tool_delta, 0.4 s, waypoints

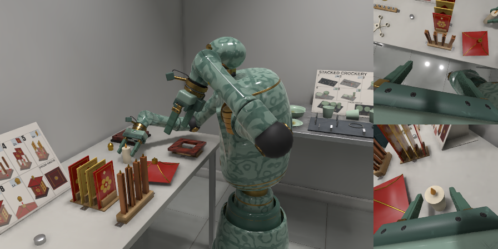R -300 596 1302, -39 57 -72, -88 0 47, 66. L -37 321 888, -43 90 4, 40 15 90, 110. Base. Camera 649, -1 33 94, 100 2 0

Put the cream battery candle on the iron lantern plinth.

R500500504500500500500 L500500500 B500500500
